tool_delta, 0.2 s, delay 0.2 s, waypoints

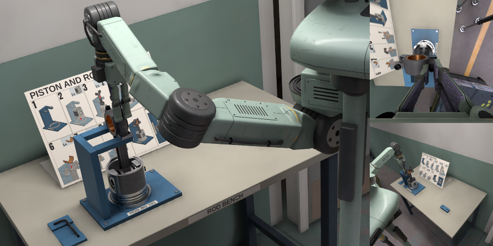R -237 659 1332, 0 100 0, 55 0 -84, 10. Base. Camera 1711, -5 47 88, 99 11 0

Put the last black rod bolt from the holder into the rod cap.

R500500500500500604490 B500500500
